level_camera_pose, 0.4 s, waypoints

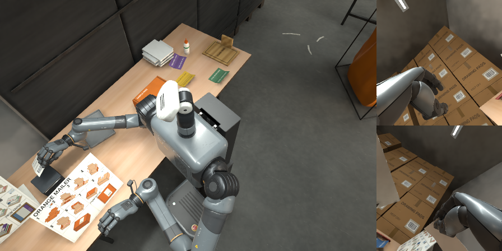R -728 1108 462, -55 37 -74, -22 -93 -30, 0, tips 17 42 123, 24 53 125, 6 52 124, -13 51 120. L -369 1065 173, -58 50 -64, 35 87 36, 31, tips 17 -23 124, 26 -71 125, 6 -70 125, -15 -71 121. Base. Camera 2237, -3 86 51, 100 4 0
R318777366445537426478407470000t500500500i500500500m500500500r500500500 L408766293442550436535587536031t500500500i500500500m500500500r500500500 B500500500

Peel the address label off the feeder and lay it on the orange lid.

R318770369444535425479406472000t504525488i499482492m500492496r500497499 Lm500499499
